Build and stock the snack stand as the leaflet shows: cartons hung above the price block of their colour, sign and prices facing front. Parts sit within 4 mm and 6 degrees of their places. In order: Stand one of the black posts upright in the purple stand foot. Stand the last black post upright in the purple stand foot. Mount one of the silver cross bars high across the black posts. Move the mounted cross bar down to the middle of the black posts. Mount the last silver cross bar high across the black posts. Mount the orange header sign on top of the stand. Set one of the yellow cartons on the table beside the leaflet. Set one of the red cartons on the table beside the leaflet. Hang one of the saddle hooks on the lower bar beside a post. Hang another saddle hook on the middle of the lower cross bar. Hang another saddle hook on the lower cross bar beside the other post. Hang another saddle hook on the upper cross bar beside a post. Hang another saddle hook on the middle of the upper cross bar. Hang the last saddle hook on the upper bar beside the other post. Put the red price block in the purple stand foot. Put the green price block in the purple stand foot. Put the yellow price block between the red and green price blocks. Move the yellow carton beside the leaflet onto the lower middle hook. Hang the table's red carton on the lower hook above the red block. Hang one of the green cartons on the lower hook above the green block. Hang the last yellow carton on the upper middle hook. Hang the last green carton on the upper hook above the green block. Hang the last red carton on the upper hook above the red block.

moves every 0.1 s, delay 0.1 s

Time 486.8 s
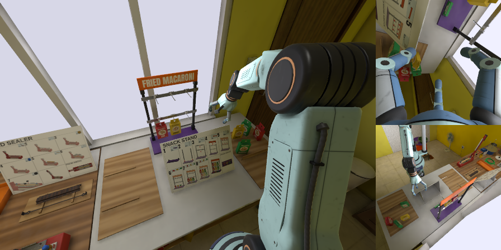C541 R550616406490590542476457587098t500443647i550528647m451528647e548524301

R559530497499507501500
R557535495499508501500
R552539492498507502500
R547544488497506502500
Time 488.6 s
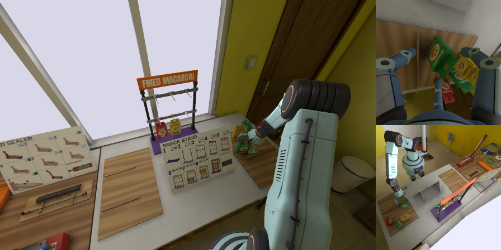C541 R595668394490594532498468595098t500443647i550528647m451528647e573546321

R500511500
R501516500
R501518501
R501517501
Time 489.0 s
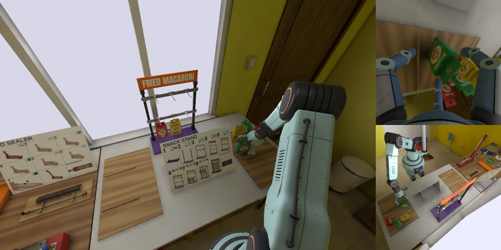C541 R595673395490594532498468595098t500443647i550528647m451528647e574548323

R500512501
R500508500
hold
hold
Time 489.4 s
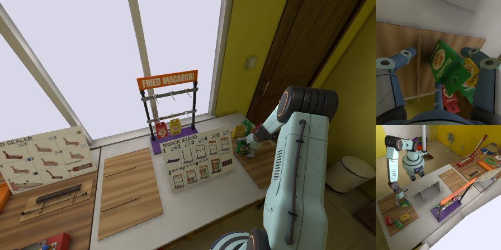C541 R595678395490594532498468595098t500443647i550528647m451528647e575552326

hold
Ri490495500m510494500
hold
Ri490495500m510494500
Ri490495499m510495499
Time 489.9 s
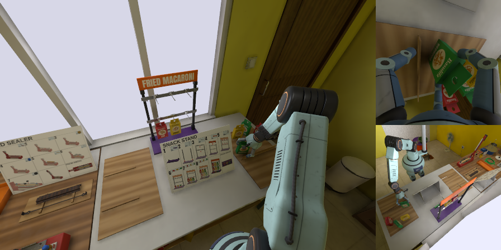C541 R595678395490594532498468595089t500443647i544525647m456524647e575552326

Rm510496499
R500501500m510497499
Ri491498499
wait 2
R500497500
